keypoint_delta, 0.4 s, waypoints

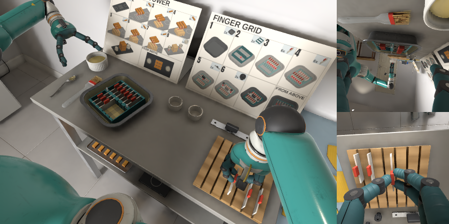R 197 504 193, 0 100 1, -86 -1 52, 1, tips 0 -10 145, 12 8 146, -12 8 147. L -318 471 654, 62 49 -62, 68 6 73, 126, tips 0 75 146, 12 -73 146, -12 -73 146. Camera 594, 3 78 63, 100 -4 0

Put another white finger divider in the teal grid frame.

R385474573497500504505500500t500510496i500493497m500492496 L500500500t500500500i500500500m500500500
